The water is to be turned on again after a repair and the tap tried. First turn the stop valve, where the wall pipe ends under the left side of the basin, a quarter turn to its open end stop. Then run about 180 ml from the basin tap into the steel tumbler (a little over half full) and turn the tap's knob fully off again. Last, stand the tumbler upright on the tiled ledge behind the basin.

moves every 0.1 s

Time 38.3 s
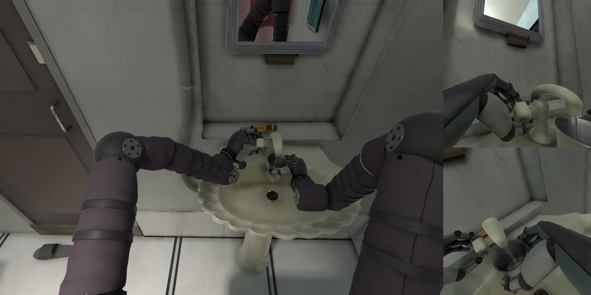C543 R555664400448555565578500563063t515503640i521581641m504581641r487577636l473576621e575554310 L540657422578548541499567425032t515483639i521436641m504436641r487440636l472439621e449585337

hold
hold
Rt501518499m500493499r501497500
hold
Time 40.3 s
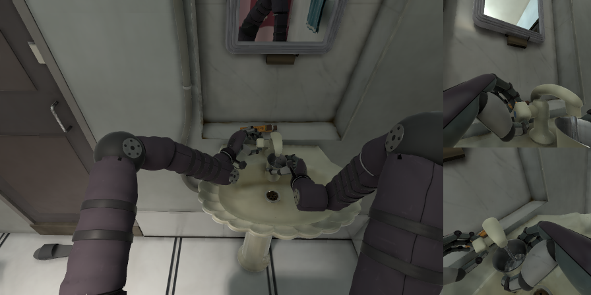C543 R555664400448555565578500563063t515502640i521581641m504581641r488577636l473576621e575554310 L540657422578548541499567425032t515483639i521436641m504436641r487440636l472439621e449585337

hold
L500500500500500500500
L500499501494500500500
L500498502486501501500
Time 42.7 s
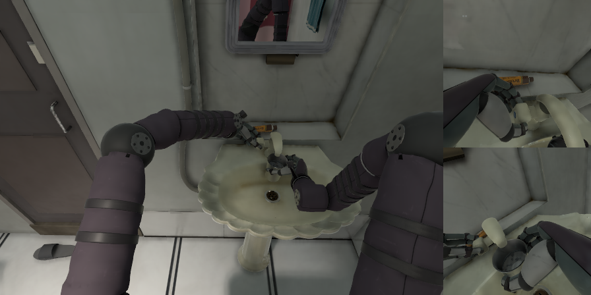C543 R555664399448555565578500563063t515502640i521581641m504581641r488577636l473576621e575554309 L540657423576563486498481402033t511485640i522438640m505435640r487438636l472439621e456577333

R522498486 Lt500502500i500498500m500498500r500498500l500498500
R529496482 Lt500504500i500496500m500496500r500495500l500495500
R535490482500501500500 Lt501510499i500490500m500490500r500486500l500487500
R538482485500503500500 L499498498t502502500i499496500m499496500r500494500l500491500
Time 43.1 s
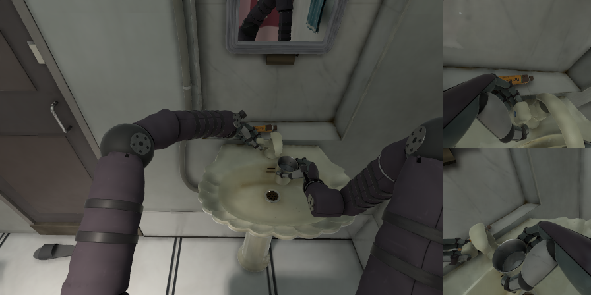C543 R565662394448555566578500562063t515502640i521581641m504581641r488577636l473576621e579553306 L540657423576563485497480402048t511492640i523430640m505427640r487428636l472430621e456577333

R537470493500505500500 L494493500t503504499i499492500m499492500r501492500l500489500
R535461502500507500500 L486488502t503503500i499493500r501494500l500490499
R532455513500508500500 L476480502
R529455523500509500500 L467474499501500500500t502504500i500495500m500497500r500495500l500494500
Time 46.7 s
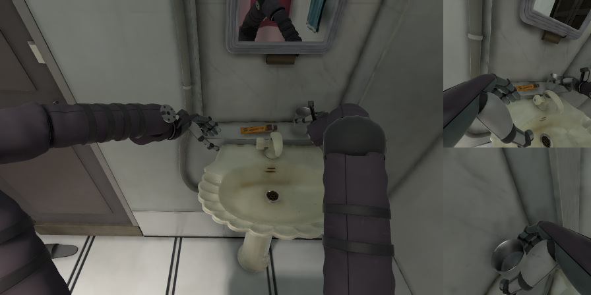C543 R590646449470555578594500535080t516494640i521589641m504588641r488586636l473588621e558566324 L498627397577564498497500400070t515500640i521416640m504416640r487415636l472412621e414551300

Rt499493499i500506499l500510499
Rt500499500i500501500m500502500l500505499
R501497496t500501500i500501500m500501500r500502500l500504500e494500501
R503494491i500501500l500503500
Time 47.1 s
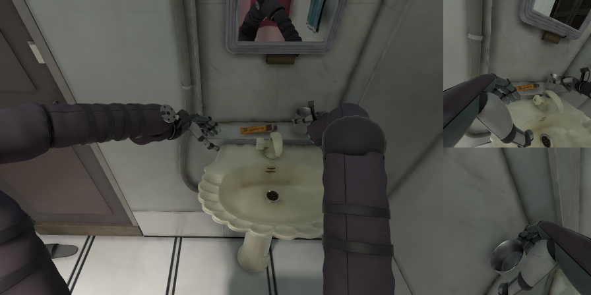C543 R590646448470555578594500535088t515490639i521593640m504593640r488594636l473596621e558566324 L498627397576564498497500400070t515500640i521416640m504416640r487415636l472412621e414551300

R505489484t500498500i500503500m500503500r500503500l500503500
R509483476e492483488
R511477469t500497500i500503500m500504500r500504500l500503500e495477482
R512474465i500502500r500502500l500503500e499472477
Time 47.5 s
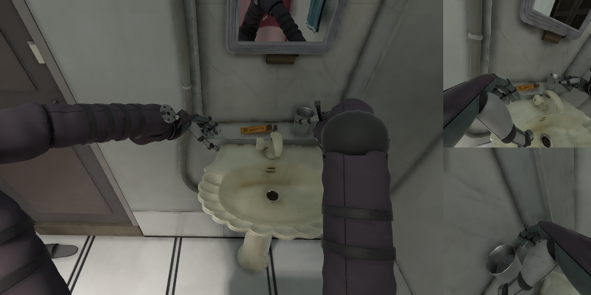C543 R593641441470554578594500535094t515488639i521596640m504597640r488598636l473600620e555561321 L498627396577564498497500400070t515500640i521416640m504416640r487415636l472412621e414551300

R514470461t500497500i500503500m500503500r500502500l500503500e507468471
R516467457i500502500e513465465
R517464454r500502500l500501500e517464459 L501499499
R518462452e520464455
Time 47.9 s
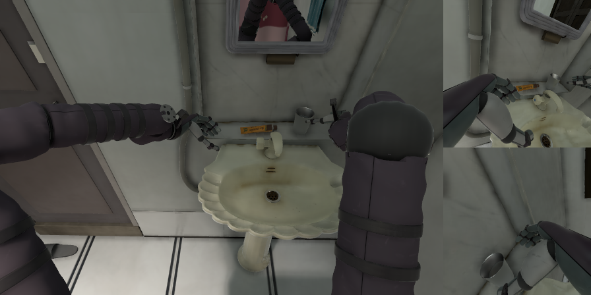C543 R598630428471554579594500535099t515485639i521598640m504599640r488599636l473602620e558550310 L498627397577564498497500400070t515500640i521416640m504416640r487415636l472412621e414551300

R516465456t500499500i500501500m500501500e521468456
R514471463e520475461
R509480474e516484471
R505488484e510492483
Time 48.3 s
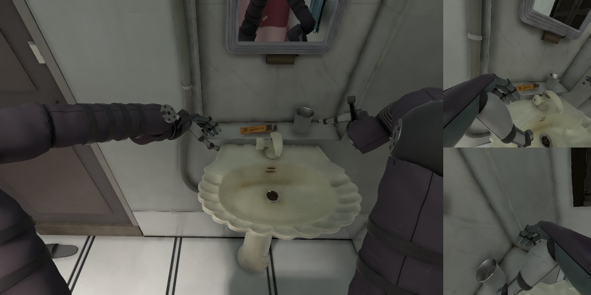C543 R602621417471555579594500535100t515484639i521599640m504599640r488600636l473602620e563541297 L498627397577564498497500400070t515500640i521416640m504416640r487415636l472412621e415551301

Re505497492 L499499499
hold
hold
hold
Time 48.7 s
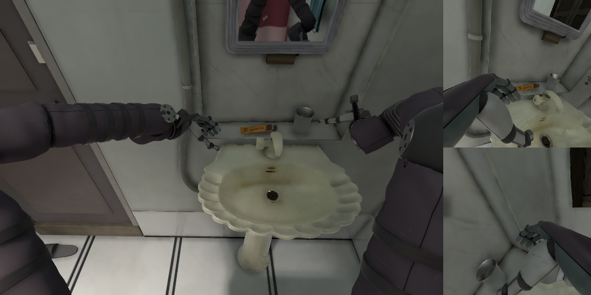C543 R603620416470555578594500535100t515484639i521599640m504599640r488600636l473602620e564540295 L498627397576564498497500400070t515500640i521416640m504416640r487415636l472412621e415551300

hold
hold
hold
hold
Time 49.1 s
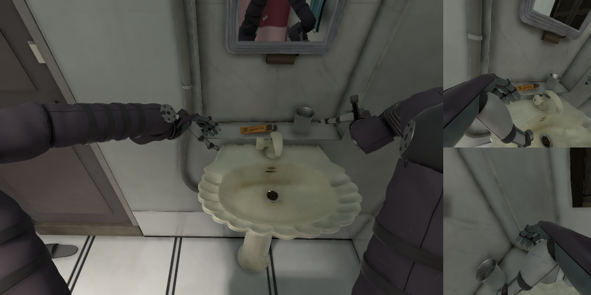C543 R603620416470555578594500535100t515484639i521599640m504599640r488600636l473602620e564540295 L498627397576564498497500400070t515500640i521416640m504416640r487415636l472412621e415551300

hold
hold
hold
hold
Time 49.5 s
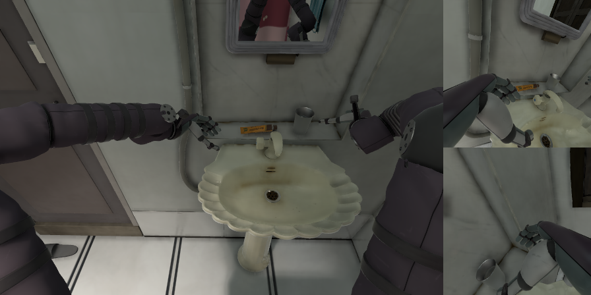C543 R603620416470555578594500535100t515484639i521599640m504599640r488600636l473602620e564540295 L498627397576564498497500400070t515500640i521416640m504416640r487415636l472412621e415551300

hold
hold
hold
hold
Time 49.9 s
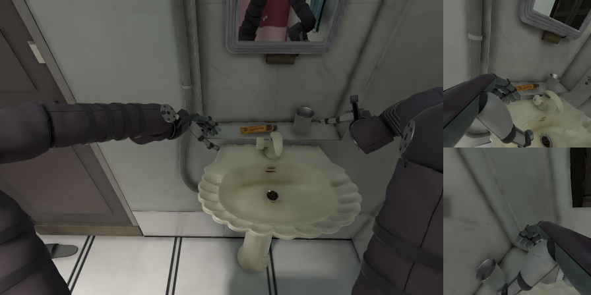C543 R603620416470555578594500535100t515484639i521599640m504599640r488600636l473602620e564540295 L498627397576564498497500400070t515500640i521416640m504416640r487415636l472412621e415551300

done
